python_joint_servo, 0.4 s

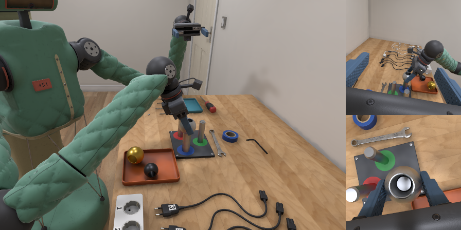R joints 70 22 -58 111 -119 98 38, 751 73 109, 36 27 -89, 60 -80 0, 55. L joints 33 48 15 130 -86 66 -6, 615 341 363, 62 -78 -7, -78 -62 -7, 110. Torso joints 470. Camera 1006 -511 481, -42 78 -46, 87 49 5
right.servo_j([1.230, 0.384, -1.006, 1.930, -2.071, 1.710, 0.660])
right.gripper.move(0.055)
left.servo_j([0.580, 0.833, 0.253, 2.271, -1.496, 1.158, -0.098])
left.gripper.move(0.110)
torso.move(0.470)

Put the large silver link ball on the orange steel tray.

right.servo_j([1.256, 0.405, -0.965, 1.945, -2.006, 1.726, 0.605])
right.gripper.move(0.045)
left.servo_j([0.579, 0.833, 0.253, 2.272, -1.497, 1.158, -0.098])
